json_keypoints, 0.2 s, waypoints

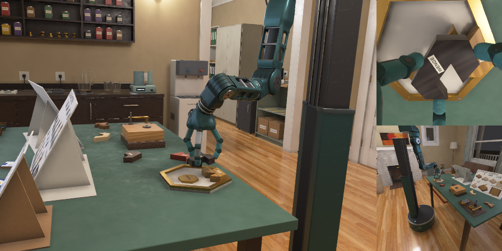R 351 211 78, 0 0 -100, -79 61 0, 74, tips 0 -29 153, 46 27 153, -46 27 153. Base. Camera 359 1231 386, 3 -98 -20, -100 -4 3
{"arm": {"points": [350.6, 210.9, 197.9, 387.9, 182.5, 77.9, 313.6, 239.9, 77.9], "thumb": [0.0, -29.2, 152.9], "index": [45.9, 26.5, 152.7], "middle": [-46.2, 26.7, 152.6]}, "base": [0.0, 0.0, 0.000]}

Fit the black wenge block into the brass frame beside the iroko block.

{"arm": {"points": [352.5, 210.4, 198.3, 383.2, 186.0, 78.2, 321.1, 234.6, 78.3], "thumb": [0.0, -23.9, 151.2], "index": [40.4, 22.8, 152.5], "middle": [-40.4, 23.8, 152.4]}, "base": [-1.0, 0.0, -0.002]}
